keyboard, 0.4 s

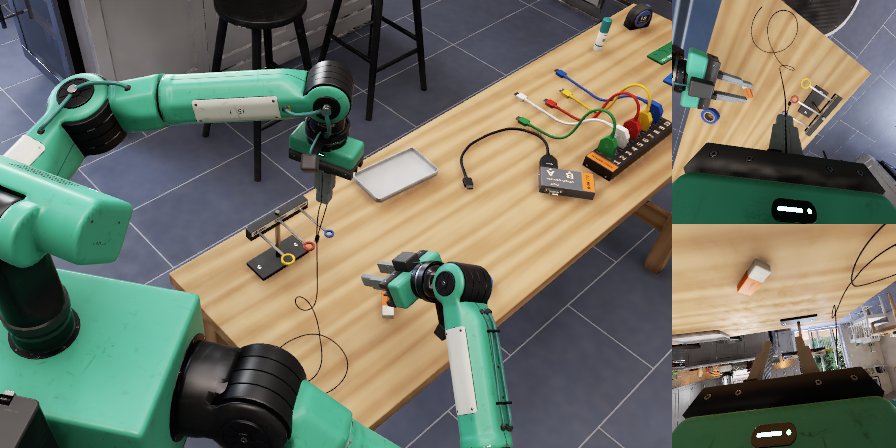R 118 1011 849, -59 57 57, -70 1 -72, 33. L 18 848 882, 0 100 -1, -90 0 44, 0. Base. Camera 1119, 3 72 69, 100 -4 0

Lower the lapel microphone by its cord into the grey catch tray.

L> a3 f1 w26 e14 x1
